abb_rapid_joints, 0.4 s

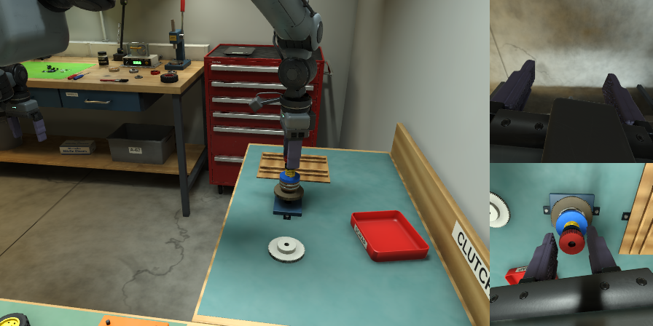R joints 63 116 -96 108 -58 2 151, 164 -633 136, 0 0 -100, 93 36 0, 41. L joints -28 -3 8 128 3 -101 -11, 267 287 33, 0 0 -100, 0 -100 0, 94. Torso joints 618. Base. Camera -609 -759 522, 85 27 -46, 30 -95 0
T_ROB_R: MoveAbsJ [62.9,115.9,-95.8,108.5,-57.6,2.0,151.1], vmax, fine, tool0;
T_ROB_R: g_MoveTo 40.6;
T_ROB_L: MoveAbsJ [-27.5,-3.4,7.6,128.2,3.1,-100.6,-11.3], vmax, fine, tool0;
T_ROB_L: g_MoveTo 94.0;
Set_torso [618.3];
Set_base [0.0,0.0,0.0];

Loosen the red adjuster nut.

T_ROB_R: MoveAbsJ [62.9,115.9,-95.8,108.5,-57.6,2.0,151.0], vmax, fine, tool0;
T_ROB_R: g_MoveTo 0.7;
Set_base [-0.2,-0.1,0.0];
